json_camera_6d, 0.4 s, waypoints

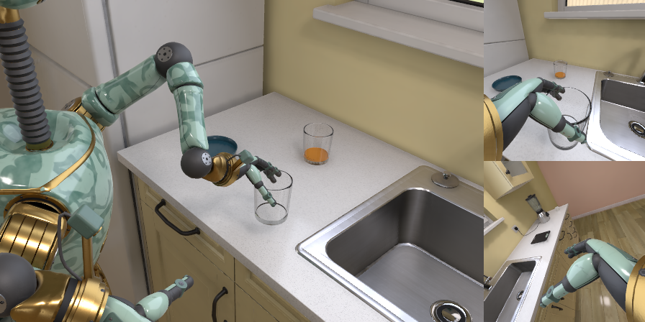R -34 166 505, 67 1 74, 55 66 -51, 81, tips 13 -10 103, 18 89 104, 3 90 105. L 66 54 999, 72 62 29, -12 54 -84, 78, tips 11 7 104, 19 -88 104, 3 -80 105. Camera 726, 0 -84 -54
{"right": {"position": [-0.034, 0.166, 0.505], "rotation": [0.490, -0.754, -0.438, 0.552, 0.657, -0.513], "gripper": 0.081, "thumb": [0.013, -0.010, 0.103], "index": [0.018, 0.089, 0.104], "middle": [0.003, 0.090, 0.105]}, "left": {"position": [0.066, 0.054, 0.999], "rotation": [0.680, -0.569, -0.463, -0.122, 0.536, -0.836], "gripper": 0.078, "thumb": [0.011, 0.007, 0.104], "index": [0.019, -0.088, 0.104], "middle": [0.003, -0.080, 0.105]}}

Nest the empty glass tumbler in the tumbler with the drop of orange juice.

{"right": {"position": [-0.033, 0.165, 0.506], "rotation": [0.490, -0.754, -0.437, 0.552, 0.657, -0.514], "gripper": 0.081, "thumb": [0.013, -0.010, 0.103], "index": [0.018, 0.089, 0.104], "middle": [0.003, 0.090, 0.105]}, "left": {"position": [0.096, -0.029, 1.030], "rotation": [0.675, -0.572, -0.466, -0.114, 0.543, -0.832], "gripper": 0.063, "thumb": [0.014, -0.018, 0.107], "index": [0.018, -0.070, 0.108], "middle": [0.003, -0.068, 0.104]}}
